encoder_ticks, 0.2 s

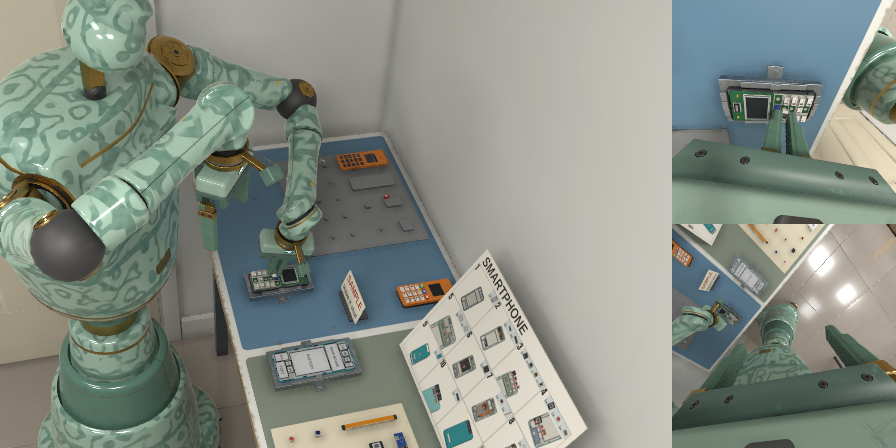R joints 138 36 -95 108 -93 123 -149, 348 -138 510, 0 0 -100, 0 -100 0, 110. L joints 63 41 -92 110 105 -104 41, 316 184 59, -26 8 -96, -86 -47 20, 7. Torso joints 393. Base. Camera 761 -1052 1465, -18 70 -69, 95 31 7
3616,2458,969,3277,995,3444,354,110,2761,2518,1000,3300,3238,864,2512,7,393,0,0,2048

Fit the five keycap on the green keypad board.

3616,2458,969,3277,995,3444,354,110,2754,2522,993,3317,3225,869,2527,7,393,0,0,2048
